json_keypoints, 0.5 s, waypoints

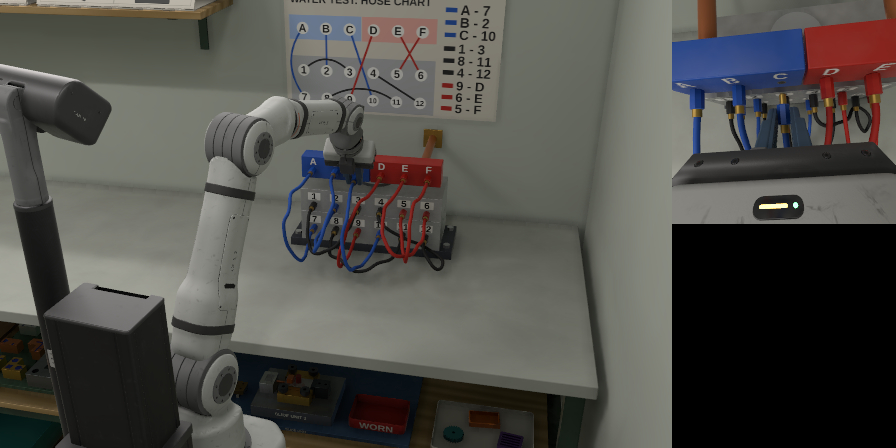R 705 -72 1067, 52 6 -85, 11 -99 -1, 15. Base. Camera -847 -581 1739, 85 30 -44, 33 -94 -1
{"arm": {"points": [642.3, -79.6, 1168.6, 703.2, -54.6, 1066.7, 707.1, -89.5, 1066.5]}, "base": [0.0, 0.0, 0.000]}

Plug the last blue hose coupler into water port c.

{"arm": {"points": [660.4, -78.2, 1170.8, 722.0, -60.4, 1068.9, 724.3, -80.8, 1068.8]}, "base": [-0.1, 0.0, 0.000]}
